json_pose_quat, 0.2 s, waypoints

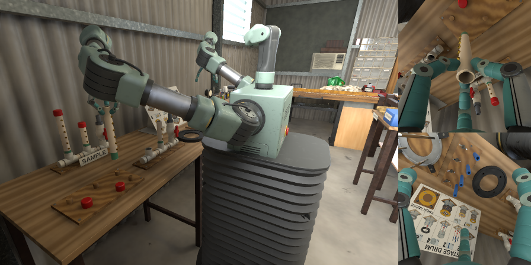R 463 -438 345, 0 0 -100, 0 100 0, 142, tips 0 -82 147, 71 41 147, -71 41 147. L 520 296 296, 0 0 -100, 15 99 0, 19, tips 0 19 145, 13 -8 144, -15 -9 145. Base. Camera -128 761 482, 45 -82 -35, -87 -49 0
{"right": {"position": [0.463, -0.438, 0.345], "rotation": [0.001, 0.000, -1.000, 0.000], "gripper": 0.142, "thumb": [0.000, -0.082, 0.147], "index": [0.071, 0.041, 0.147], "middle": [-0.071, 0.041, 0.147]}, "left": {"position": [0.520, 0.296, 0.296], "rotation": [0.000, -0.075, -0.997, -0.002], "gripper": 0.019, "thumb": [0.000, 0.019, 0.145], "index": [0.013, -0.008, 0.144], "middle": [-0.015, -0.009, 0.145]}, "base": [0.000, 0.000, 0.000]}

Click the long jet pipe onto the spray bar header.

{"right": {"position": [0.463, -0.437, 0.345], "rotation": [0.000, 0.000, -1.000, 0.000]}, "left": {"position": [0.512, 0.169, 0.308], "rotation": [0.000, -0.234, -0.972, 0.001], "gripper": 0.016, "thumb": [0.000, -0.008, 0.129], "index": [-0.017, 0.009, 0.121], "middle": [0.016, 0.011, 0.119]}, "base": [0.000, 0.000, 0.001]}
